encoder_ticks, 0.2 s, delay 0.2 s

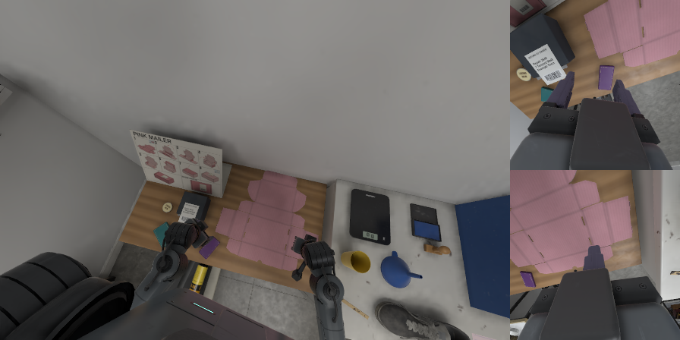R joints -28 11 -18 124 -11 -87 33, 267 -154 960, 12 3 -99, -2 -100 -3, 0. L joints -50 4 -10 133 22 -76 -39, 173 229 960, 12 -1 -99, -44 -90 -4, 74. Torso joints 640. Base. Head 21 69. Camera 212 20 1747, 34 13 -93, 36 -93 0
1732,2174,1846,3457,1924,1056,2423,0,1477,2093,1938,3566,2301,1188,1602,74,640,0,0,2048,2290,2830

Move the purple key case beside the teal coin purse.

1731,2174,1846,3457,1924,1057,2423,0,1477,2094,1938,3566,2301,1188,1602,74,640,26,-23,2122,2290,2830
